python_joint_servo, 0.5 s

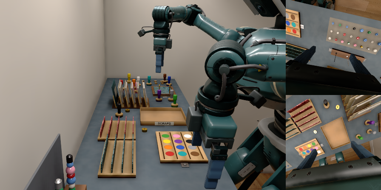R joints 126 47 -109 111 -65 90 -110, 400 -195 242, -1 -1 -100, -17 -98 1, 110. L joints 5 105 -2 112 113 -82 20, 359 409 183, 4 -16 -99, -1 99 -16, 110. Torso joints 343. Base. Camera 495 853 466, -2 -95 -32, -100 2 2
right.servo_j([2.195, 0.825, -1.897, 1.944, -1.134, 1.572, -1.920])
right.gripper.move(0.110)
left.servo_j([0.088, 1.832, -0.043, 1.949, 1.970, -1.423, 0.352])
left.gripper.move(0.110)
torso.move(0.343)
base.move(0.000, 0.000, 0.000)

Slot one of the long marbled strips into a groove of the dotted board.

right.servo_j([2.198, 0.824, -1.895, 1.941, -1.130, 1.577, -1.920])
left.servo_j([0.440, 1.617, -0.408, 2.016, 1.916, -1.410, 0.242])
torso.move(0.340)
